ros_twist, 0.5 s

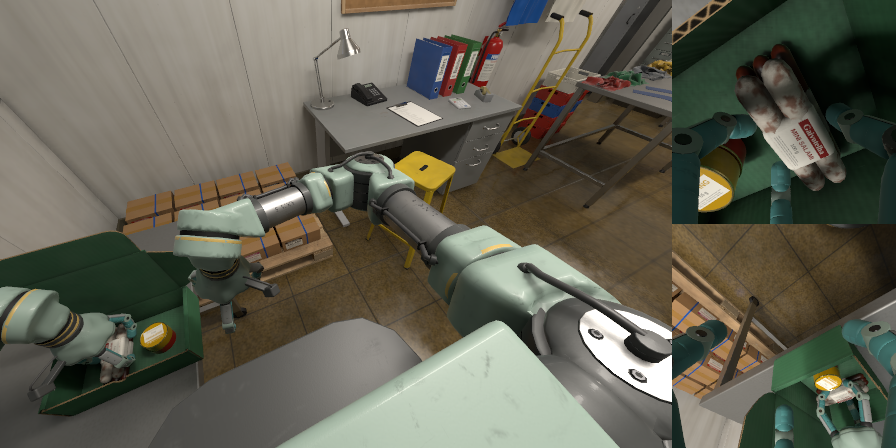R 395 76 164, 17 17 -97, -36 93 10, 104, tips 0 -59 146, 52 31 147, -51 30 147. L 448 356 35, 5 0 -100, 0 100 0, 60, tips 0 47 147, 27 -19 146, -27 -19 146. Base. Camera 98 -31 647, 60 -28 -75, -42 -91 0

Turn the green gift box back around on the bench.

right_twist: {linear: {x: 0.000, y: 0.000, z: 0.000}, angular: {x: 0.00, y: 0.00, z: 0.00}}
right_gripper: {position: 0.104}
right_thumb: {thumb_x: 0.000, thumb_y: 0.000, thumb_z: 0.000}
right_index: {index_x: 0.000, index_y: 0.000, index_z: 0.000}
right_middle: {middle_x: 0.000, middle_y: 0.000, middle_z: 0.000}
left_twist: {linear: {x: 0.000, y: 0.000, z: 0.000}, angular: {x: 0.00, y: 0.00, z: 0.00}}
left_gripper: {position: 0.104}
left_thumb: {thumb_x: 0.000, thumb_y: 0.013, thumb_z: -0.001}
left_index: {index_x: 0.024, index_y: -0.012, index_z: 0.001}
left_middle: {middle_x: -0.024, middle_y: -0.011, middle_z: 0.001}
cmd_vel: {linear: {x: 0.000, y: 0.000}, angular: {z: 0.000}}
